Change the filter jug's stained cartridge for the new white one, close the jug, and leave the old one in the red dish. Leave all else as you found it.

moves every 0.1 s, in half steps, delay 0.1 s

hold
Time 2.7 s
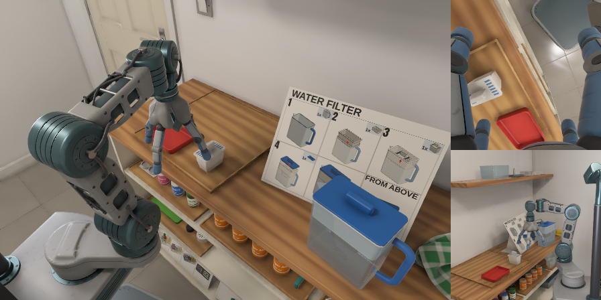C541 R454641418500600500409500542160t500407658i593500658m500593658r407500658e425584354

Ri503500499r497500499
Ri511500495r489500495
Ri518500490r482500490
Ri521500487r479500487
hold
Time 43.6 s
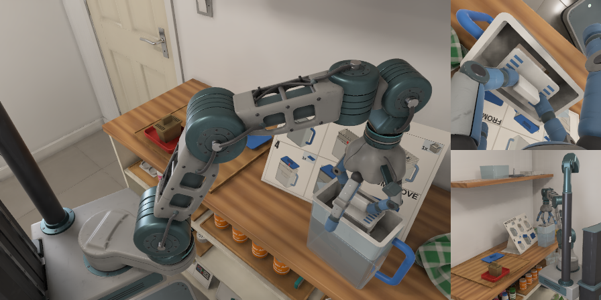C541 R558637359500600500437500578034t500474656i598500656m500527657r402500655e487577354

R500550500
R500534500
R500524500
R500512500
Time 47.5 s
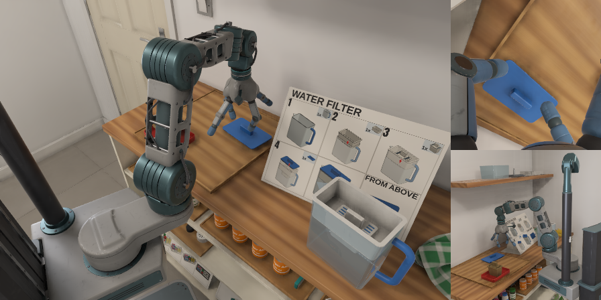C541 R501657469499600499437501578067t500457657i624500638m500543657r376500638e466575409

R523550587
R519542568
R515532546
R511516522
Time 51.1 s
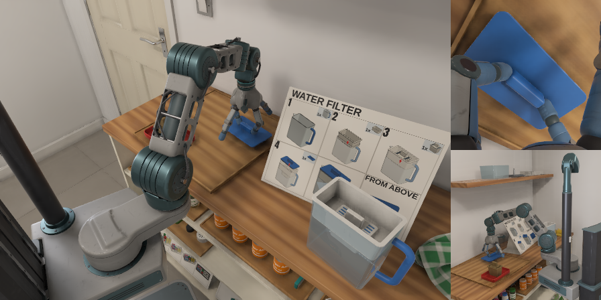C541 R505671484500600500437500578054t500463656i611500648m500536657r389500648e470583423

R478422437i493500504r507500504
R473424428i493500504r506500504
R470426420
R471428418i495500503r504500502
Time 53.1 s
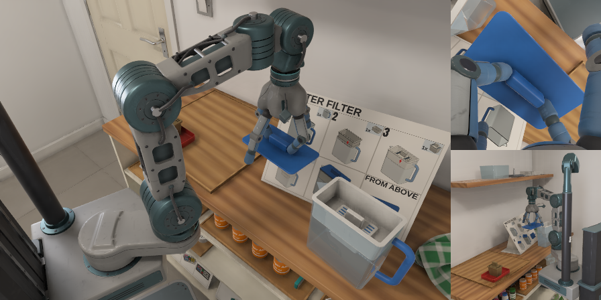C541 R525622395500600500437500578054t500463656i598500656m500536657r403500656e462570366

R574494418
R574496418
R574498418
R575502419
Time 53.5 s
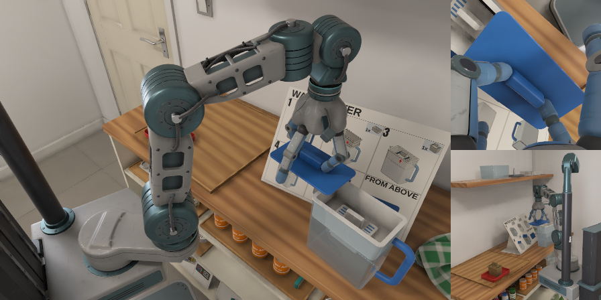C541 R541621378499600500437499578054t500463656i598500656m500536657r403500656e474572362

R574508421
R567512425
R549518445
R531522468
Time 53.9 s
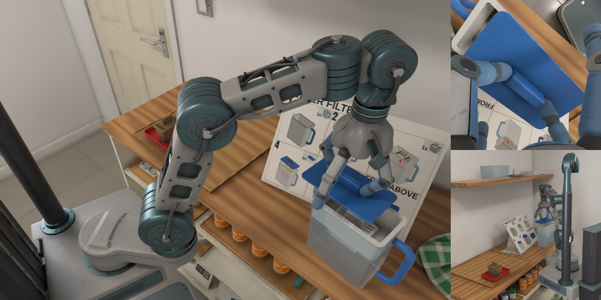C541 R555623362499600500437499578054t500463656i598500656m500536657r403500656e487577358

R514516488
hold
R500500500
hold
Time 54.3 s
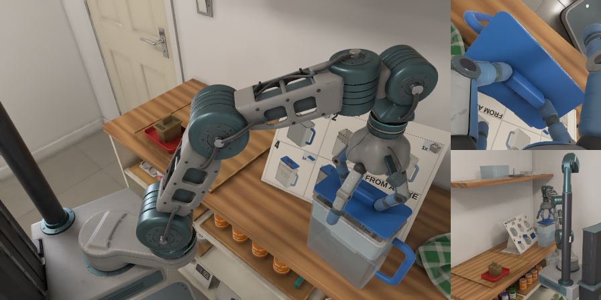C541 R558626359500600500437500578054t500463656i598500656m500536657r403500656e488577357

R500502500
R500512503
R500522503
R500524500
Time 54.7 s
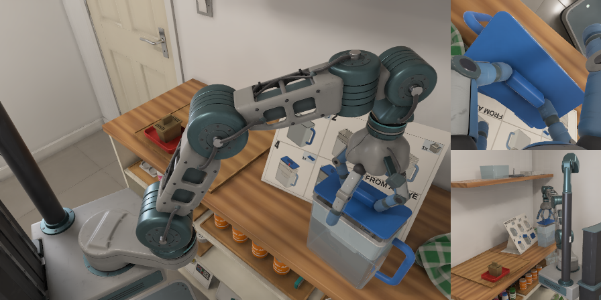C541 R558628359500600500437500578054t500463656i598500656m500536657r403500656e488577357

R500520500
R500516500
R498514501e497500490
R500508500
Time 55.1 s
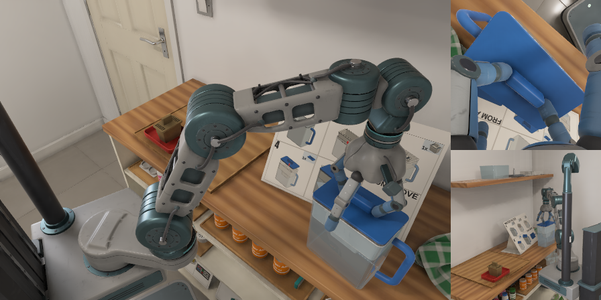C541 R558632359500600500437500578054t500463656i598500656m500536657r403500656e487577356

hold
hold
hold
Rt500510497m500483494
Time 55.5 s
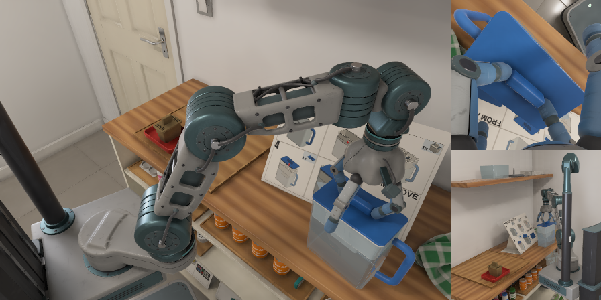C541 R558633359500600500437500578054t500463656i598500656m500536657r403500656e487577355

Rt500503499m500494498
R498498501t500499500m500501500
R500494500t500497500m500503500
R500480500t500495500m500505500e501498519
R499462498t500493500i513500493m500508500r488500494e503498522
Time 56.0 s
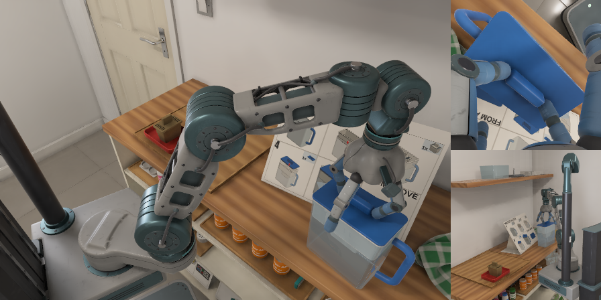C541 R558631359500600500437500578061t500459656i598500656m500540657r403500656e487577357

R494440499t500495501i518500489r482500490
R490426485i517500489r485500491
R477436460i515500489r486500490
R461456445i509500493r489500491
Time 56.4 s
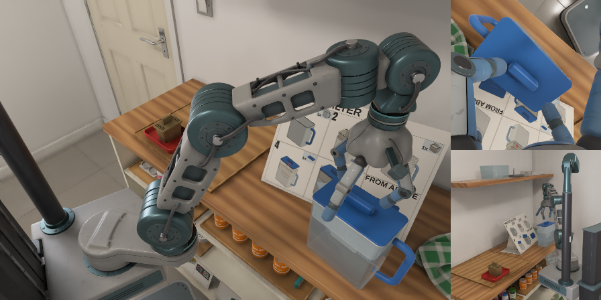C541 R556618356500600500437500578073t500454657i617500644m500546657r385500646e488577357

R446478431i507500494r491500493
R441496427
R438510436
R438514448r499500499
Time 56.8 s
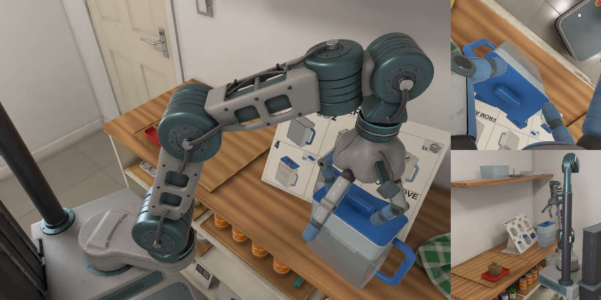C541 R544616341500600500437500578073t500454657i623500638m500546657r376500638e475572350

R449512463
R464510477
R483508490
hold
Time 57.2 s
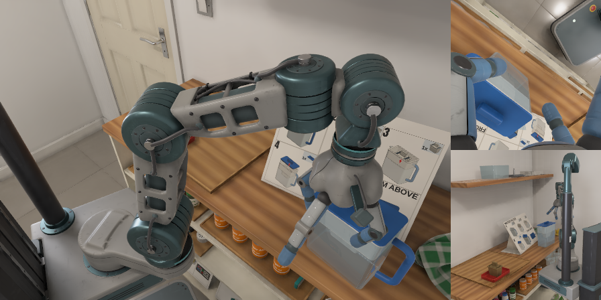C541 R536618336500600500437500578073t500454657i624500638m500546657r376500638e467571349

hold
hold
hold
hold
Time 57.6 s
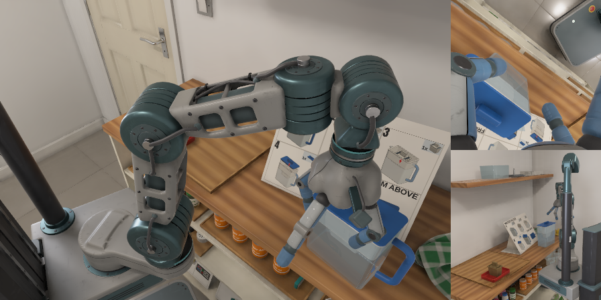C541 R536619336500600500437500578073t500454657i624500638m500546657r376500638e467571349

hold
hold
hold
hold
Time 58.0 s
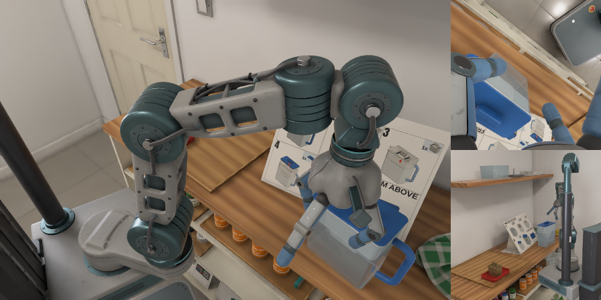C541 R536619336500600500437500578073t500454657i624500638m500546657r376500638e467571349

hold
hold
hold
hold
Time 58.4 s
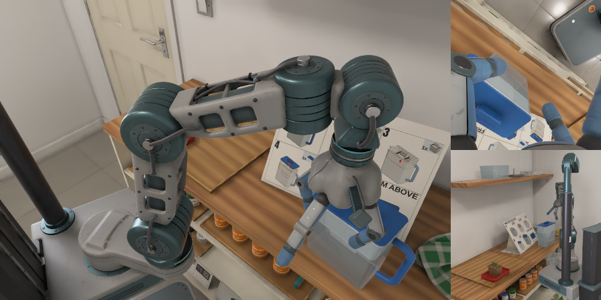C541 R536619336500600500437500578073t500454657i624500638m500546657r376500638e467571349

done
